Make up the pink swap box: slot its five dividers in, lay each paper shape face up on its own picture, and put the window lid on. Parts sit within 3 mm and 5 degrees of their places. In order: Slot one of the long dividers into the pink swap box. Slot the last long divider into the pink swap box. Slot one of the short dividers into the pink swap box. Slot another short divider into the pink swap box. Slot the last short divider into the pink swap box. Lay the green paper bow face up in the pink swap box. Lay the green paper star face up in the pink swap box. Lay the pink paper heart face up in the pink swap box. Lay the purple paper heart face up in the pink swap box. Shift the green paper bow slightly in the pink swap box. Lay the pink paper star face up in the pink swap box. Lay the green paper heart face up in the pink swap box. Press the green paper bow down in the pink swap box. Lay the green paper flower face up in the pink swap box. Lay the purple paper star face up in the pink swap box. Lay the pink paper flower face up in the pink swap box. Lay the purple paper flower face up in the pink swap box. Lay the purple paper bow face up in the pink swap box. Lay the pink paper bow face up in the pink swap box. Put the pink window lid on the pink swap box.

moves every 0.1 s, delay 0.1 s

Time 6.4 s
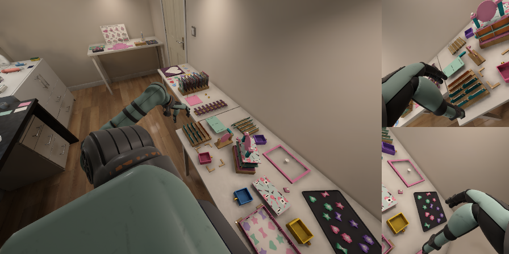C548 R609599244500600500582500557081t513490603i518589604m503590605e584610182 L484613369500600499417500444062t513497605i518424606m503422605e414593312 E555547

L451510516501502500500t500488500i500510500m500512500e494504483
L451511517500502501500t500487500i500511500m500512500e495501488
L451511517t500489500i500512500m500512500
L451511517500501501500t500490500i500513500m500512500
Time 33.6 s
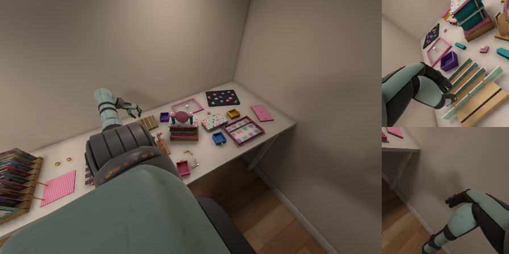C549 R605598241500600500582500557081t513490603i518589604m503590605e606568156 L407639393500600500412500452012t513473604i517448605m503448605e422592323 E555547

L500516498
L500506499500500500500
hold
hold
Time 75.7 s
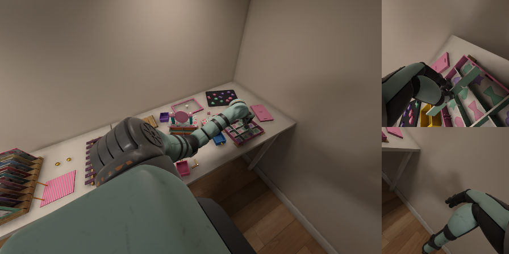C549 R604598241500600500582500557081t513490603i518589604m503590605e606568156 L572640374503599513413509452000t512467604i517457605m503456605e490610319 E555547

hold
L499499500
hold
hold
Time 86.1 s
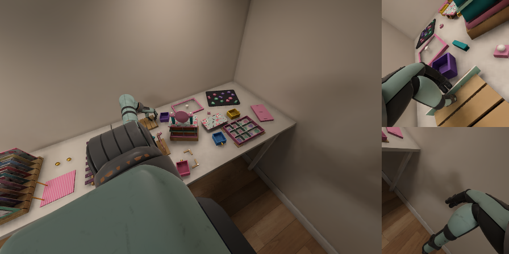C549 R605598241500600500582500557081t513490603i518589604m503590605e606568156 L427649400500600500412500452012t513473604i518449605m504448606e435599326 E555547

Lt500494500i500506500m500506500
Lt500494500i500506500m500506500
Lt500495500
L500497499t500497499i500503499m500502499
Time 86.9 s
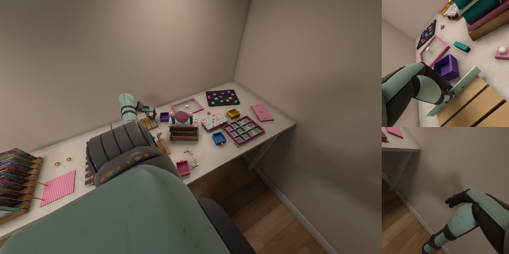C549 R605598241500600500582500557081t513490603i518589604m503590605e606568156 L427647400500600500412500452000t513467605i517457606m503456605e435599326 E555547

L500479499
L500485499
L500492499i500510496m501505498
hold
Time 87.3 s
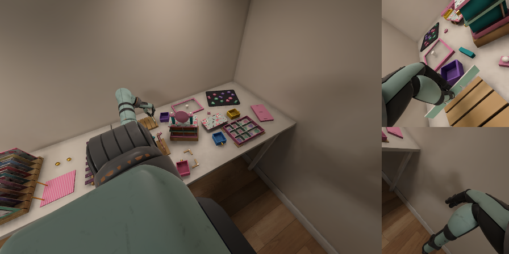C549 R605598241500600500582500557081t513490603i518589604m503590605e606568157 L427639400500600500412500452000t513466604i517456605m503456605e434599325 E555547

hold
L500489499e502499502
L500478499e500498503
L500465498e495495503
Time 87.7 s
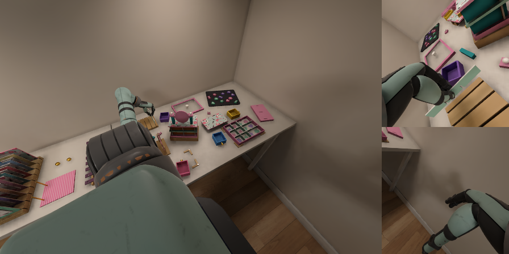C549 R605598241500600500582500557081t513490603i518589604m503590605e606568156 L428637400500600500412500452000t513467604i517457605m504456606e434599325 E555547

L500455498e492491503
L503450499e490487505
L507451499e490487505
L518459499
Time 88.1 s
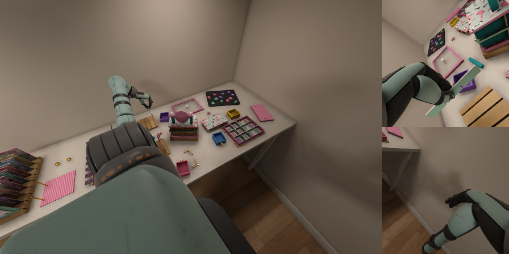C549 R605598241500600500582500557081t513490603i518589604m503590605e606568156 L428620400500600501412500452000t513467604i517457605m504456606e431596327 E555547

L529469499
L540482500
L549493501500501499500e518510503
L554497501501501499500e524512504
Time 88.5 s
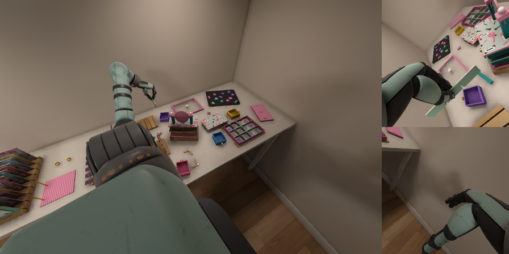C549 R605598241500600500582500557081t513490603i518589604m503590605e606568157 L440606400499600500412499452000t513467604i517457605m504456606e431594328 E555547

L556498500501501500500e525511504
L556499500e525509505
L555499500e526508506
L555498500501501499500e528507507
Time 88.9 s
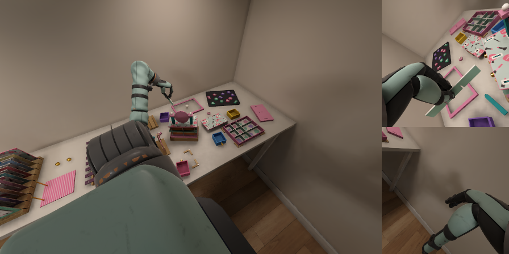C549 R605598241500600500582500557081t513490603i518589604m503590605e606568156 L465606401498600501412499453000t513467604i517457605m504456606e441599330 E555547

L555498500e530505507
L554498498e530504505
L553498495501501499500e530504503
L554498491e530506500
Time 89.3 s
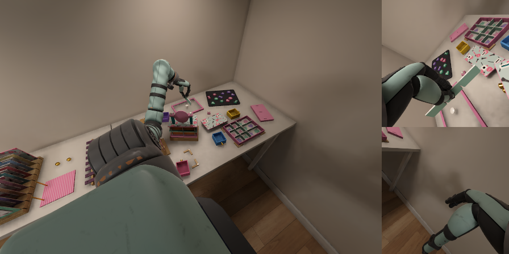C549 R605598241500600500582500557081t513490603i518589604m503590605e606568156 L489606401499600502411499454000t513467604i517457605m504456606e454601333 E555547

L553498488502500499500e529506498
L552498486502500498500e529505497
L553498485501501498500e530504497
L553498485501501498500e531502497
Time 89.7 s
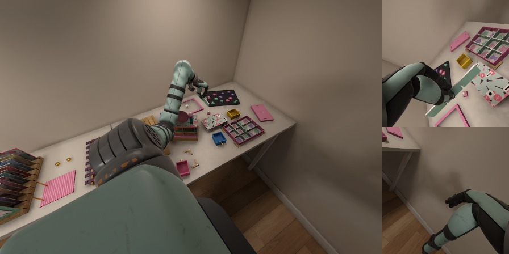C549 R604598241500600500582500557081t513490603i518589604m503590605e606568156 L516606396500600504411502455000t513467604i517457605m504456606e470603332 E555547

L552498486501501498500e531501496
L552498486502501498500
L553499485
L552498485501501499500t503486495i499509497m500506497
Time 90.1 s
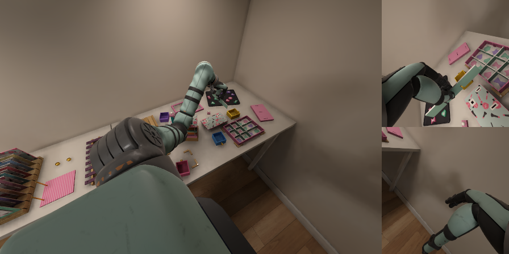C549 R604598241500600500582500557081t513490603i518589604m503590605e606568156 L540606390502600506410504456000t513467604i517457605m504456606e483603330 E555547

L552498485502501498500
L552498486
L551499486501500498500
L548502487
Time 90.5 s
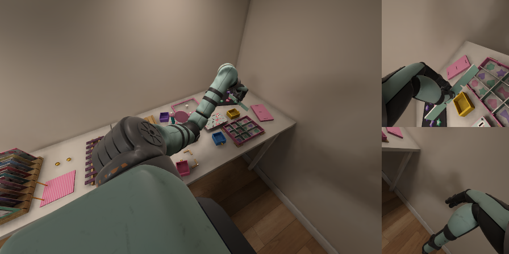C549 R604598241500600500582500557081t513490603i518589604m503590605e606568156 L561606385503600507410506457000t514466604i517456606m504457605e493600329 E555547

L542508488501501499500
L531520491502501499500
L519533495
L509542497t501487495i500510496
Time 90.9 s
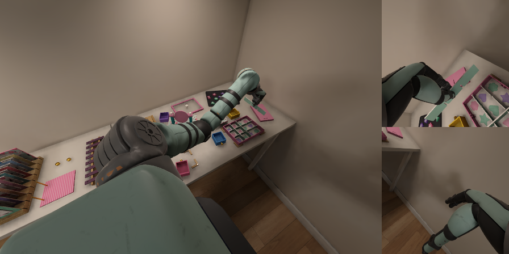C549 R604598241500600500582500557081t513490603i518589604m503590605e605568156 L580611380504600509410508457000t514466604i517456606m504457605e503597327 E555547

L502547499
L498548500
L497544500
L498532500
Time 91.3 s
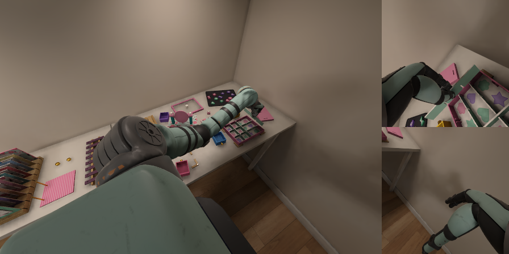C549 R604598240500600500582500557081t513490603i518589604m503590605e606568156 L583634379504599509410508458000t514467604i518456606m504457605e501601323 E555547

L499519499500500499500
L499508499
hold
hold
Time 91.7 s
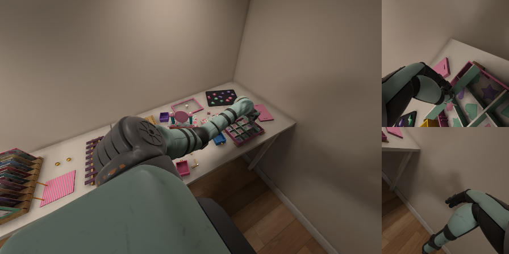C549 R604598241500600500582500557081t513490603i518589604m503590605e606568156 L583642379505599509410509458000t514467604i518456606m504457605e500602323 E555547

hold
hold
L498499500
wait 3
L499499500500502498500
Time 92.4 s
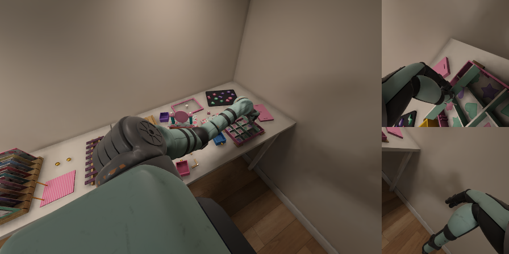C549 R604598241500600500582500557081t513490603i518589604m503590605e606568156 L582642379505599509410509458000t514467604i518456606m504457605e500602323 E555547

L499500500500504496500
hold
hold
Lt500487495m500504498
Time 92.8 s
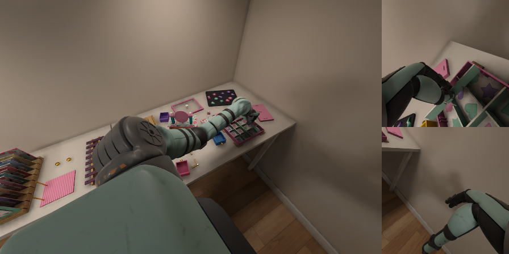C549 R604598241500600500582500557081t513490603i518589604m503590605e606568156 L583642380509599509409512461000t514467604i518456606m504457605e499602323 E555547

hold
hold
L499499500
L499501500500500499500
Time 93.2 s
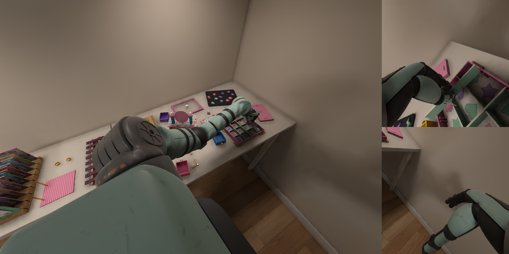C549 R604598241500600500582500557081t513490603i518589604m503590605e606568156 L583642380509599509409512461000t513467604i518457606m504457605e499602323 E555547

L499503499
L499504499
L499502499
L500500498
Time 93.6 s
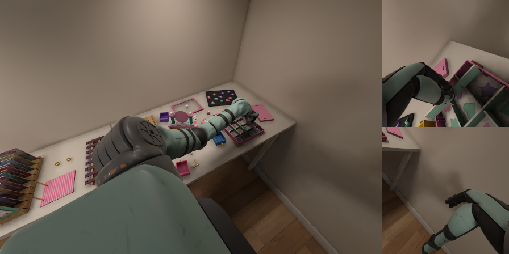C549 R604598241500600500582500557081t513490603i518589604m503590605e606568156 L583644380510599509409512461000t513467604i518457606m504457605e499603323 E555547

L500501498498500499500
L499502499496500498500
L498502500497500498500
L498503501498500499500
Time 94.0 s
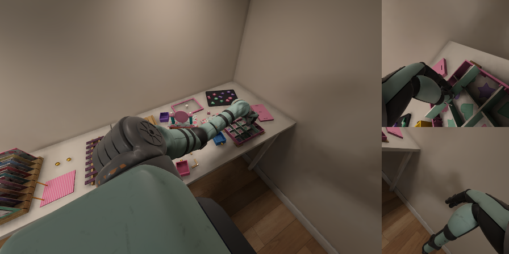C549 R604598241500600500582500557081t513490603i518589604m503590605e606568156 L583645379511599506409513460000t513467604i518457606m504457605e499602323 E555547

L498504501
L499504500
L499504499
L499504499
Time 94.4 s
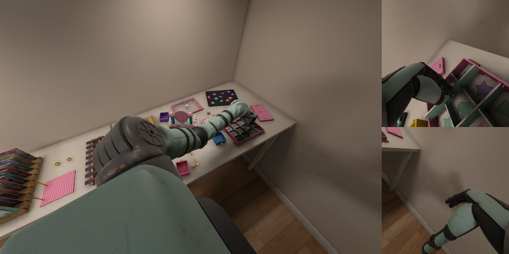C549 R604598241500600500582500557081t513490603i518589604m503590605e606568156 L583648380512599504409513460000t513467604i518456606m504457605e499602324 E555547

L499504499
L499504499
hold
L499500499
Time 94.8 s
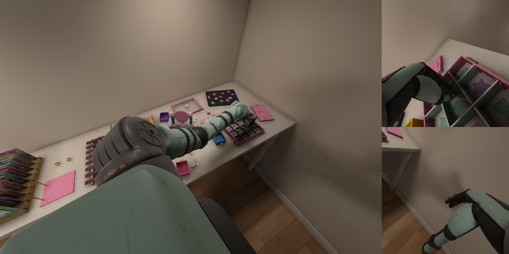C549 R604598241500600500582500557081t513490603i518589604m503590605e606568156 L583650379512599504409513460000t513467604i518456606m504457605e500602324 E555547

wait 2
L499499500t500491497i500507497m500503498
Lt500498500i500502500m500501500
Lt500501500i500499500m500499500
Lt500501500i499499500m500498500
Lt500502500i499498500m500498500
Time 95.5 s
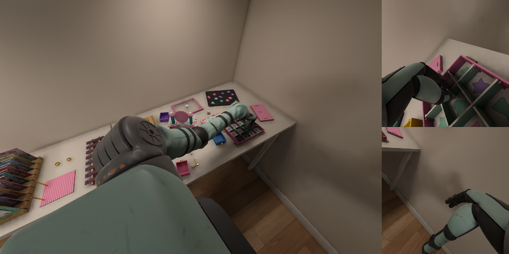C549 R604598241500600500582500557081t513490603i518589604m503590605e606568157 L583650380512599504409513460000t513468605i518455606m503456606e500602324 E555547

Lt500502500i500497500m500497500
Lt500507500i500492500m500493500
Lt500505500i500494500
Lt500503500
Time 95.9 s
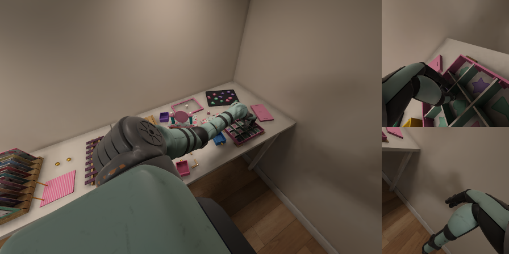C549 R604598241500600500582500557081t513490603i518589604m503590605e606568156 L583651380512599504409513460006t513471605i518452606m503452606e500602324 E555547

hold
hold
hold
R500499499 L499496499
R502499498500499500500 L499492499499500500500
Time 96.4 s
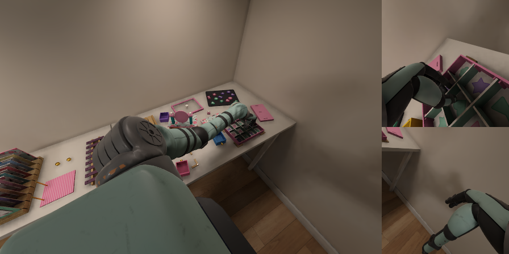C549 R604598241500600500582500557081t513490603i518589604m503590605e606568156 L583651379512599504409513460013t513474605i517448606m503448606e500602324 E555547

R505498497500498500500 L499485499
R510498495500496500500 L498475498499500502500
R514498493500495500500 L496469496499501503500
R517498492501494499500 L491466489499502502500
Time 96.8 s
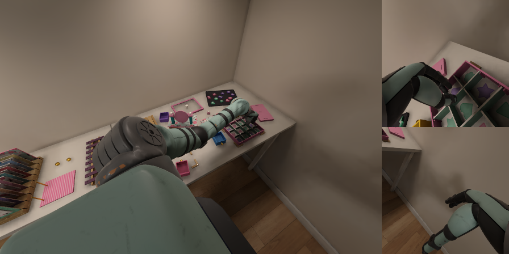C549 R608598239499600500579501561081t513490603i518589604m503590605e604568153 L582643379510599503409510460013t513474605i517448606m503448606e499602324 E555547

R518498492501493499500 L485465482499502502500e492510493
R518498492500494500500 L481464475499503503500
R518498492500494500500 L477465471499503503500
R517498492500494500500 L476466470499504503500
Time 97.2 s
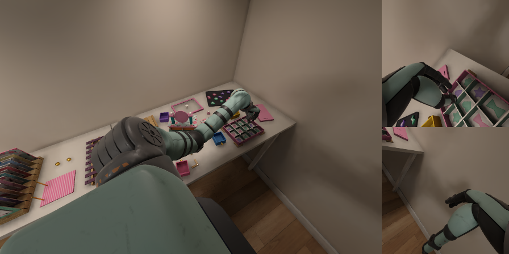C549 R617598235499600500572500569081t513490603i518589604m503590605e601566145 L574626369506600502407506464013t513474605i517448606m503448606e494607321 E555547

R517498492500494499500 L476465470499504504500
R517498493500494499500 L476466470498504504500
R514498494500495500500 L477469470498504503500
R509498496500496500500 L476477470499504502500
